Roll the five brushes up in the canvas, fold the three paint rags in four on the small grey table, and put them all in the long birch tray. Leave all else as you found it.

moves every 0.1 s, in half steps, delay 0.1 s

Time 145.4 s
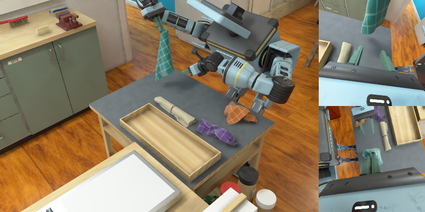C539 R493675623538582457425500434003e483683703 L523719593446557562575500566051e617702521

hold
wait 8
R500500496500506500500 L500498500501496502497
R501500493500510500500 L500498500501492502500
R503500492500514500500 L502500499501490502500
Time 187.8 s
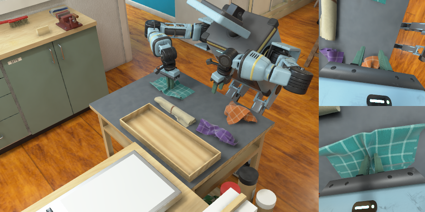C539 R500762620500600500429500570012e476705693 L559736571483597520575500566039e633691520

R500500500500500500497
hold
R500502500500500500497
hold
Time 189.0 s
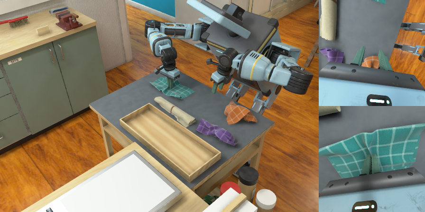C539 R500762620500600500429500570009e476705693 L559736571483597520575500566039e633691520

hold
R500502500500500500509
hold
R500502500500500500509
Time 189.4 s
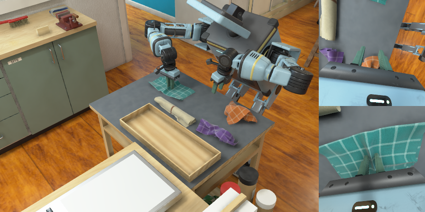C539 R500762620500600500429500570017e476705693 L559736571483597520575500566039e633691520

hold
R500502500500500500509
hold
R500502500500500500508
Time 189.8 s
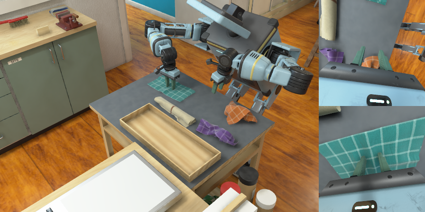C539 R500762620500600500429500570035e476705693 L559736571483597520575500566039e633691520

hold
R500502500499500498509
hold
hold
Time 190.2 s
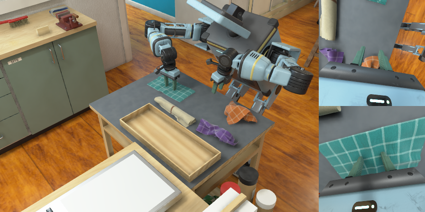C539 R500762619500600499429501570052e476705693 L559736571483597520575500566039e633691520

hold
R498496501
R498490501
R500484500
R500482500
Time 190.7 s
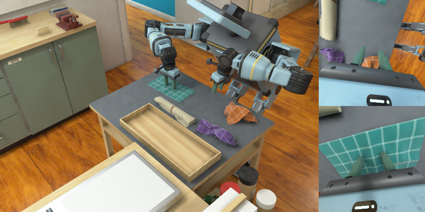C539 R500761620501600500429501570052e476705694 L559736571483597520575500566039e633691520

R500482500
R502482499501500502497
R508484492503500501500
R516486487503500501495
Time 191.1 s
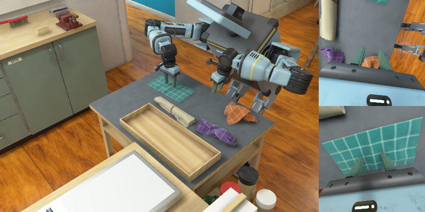C539 R501756619500600500429500570049e477702692 L559736571483597520575500566039e633691520

R524488479503500503500
R530488474504500505497
R535488470504500505500
R537490469503500503497e512478447
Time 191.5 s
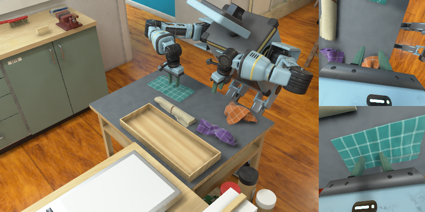C539 R506754615497600502429496570043e477701686 L559736571483597520575500566039e633691520

R535492470503500503500
R533494470503500503500
R532500469
R531506467
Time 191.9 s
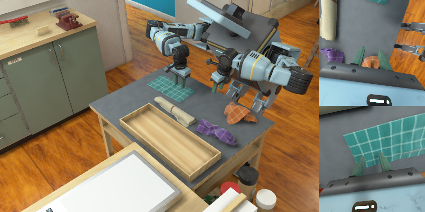C539 R514753608495600505429493570040e480697675 L559736571483597520575500566039e633691520

R531510467
R529510468
R525510472
R519508479
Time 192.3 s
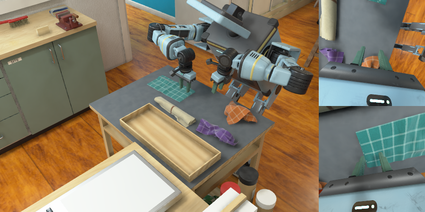C539 R521755600495600505429493570040e484698664 L559736571483597520575500566039e633691520

R510506489
hold
hold
hold
R498504501499500498500
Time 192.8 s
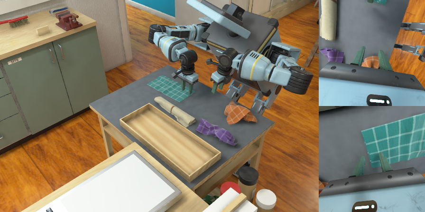C539 R523756599495600505429493570040e484698662 L559736571483597520575500566039e633691520

R495510504499500498497
R493516505497500499500
R492518506497500497500
R494518507
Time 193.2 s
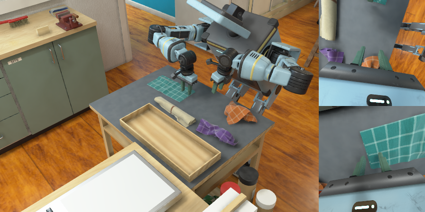C539 R522757600496600504429494570037e483700663 L559736571483597520575500566039e633691520

R495518504497500499500
R496514502
R498510501e499500503
R500508500e500500500
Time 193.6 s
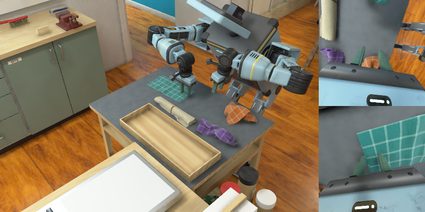C539 R521761600497600502429497571037e482702666 L559736571483597520575500566039e633691520

R500506500
R500504500500500500497
hold
hold
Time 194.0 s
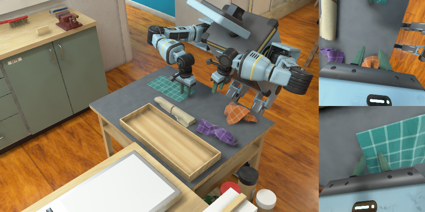C539 R520762600497600502429497571034e482702666 L559736571483597520575500566039e633691520

hold
hold
R499504503502500499497
R497504503502500499493
R496504506
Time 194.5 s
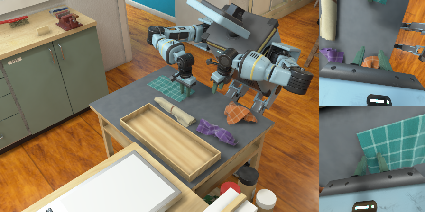C539 R520762601498600502429497570027e482702666 L559736571483597520575500566039e633691520

R496504506500500500496
R495504504
R495504504502500499495
R495504504
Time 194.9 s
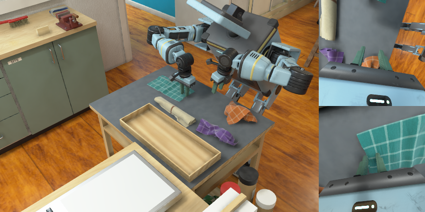C539 R520762601498600502429497570018e481702667 L559736571483597520575500566039e633691520

R496504506500500500495
R496504506
R495504504503502501496
R495504504
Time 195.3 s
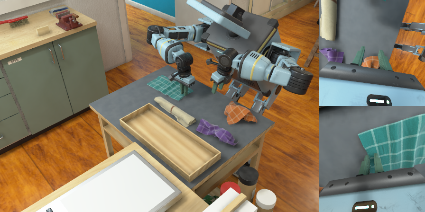C539 R519762602498600502429497570010e481702668 L559736571483597520575500566039e633691520

R495504504500500500497
R494504507
R493504505500500500495
R495504504
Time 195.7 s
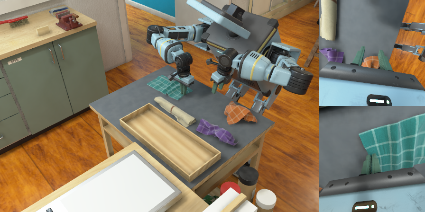C539 R518762603498600502429497570000e481703669 L559736571483597520575500566039e633691520

R495504504
hold
hold
hold
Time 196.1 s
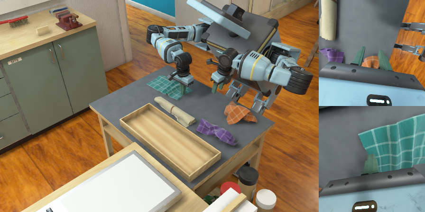C539 R518762603498600502429497570000e481703670 L559736571483597520575500566039e633691520

hold
R498496501502500499510
R498486501502500499508
R500478500
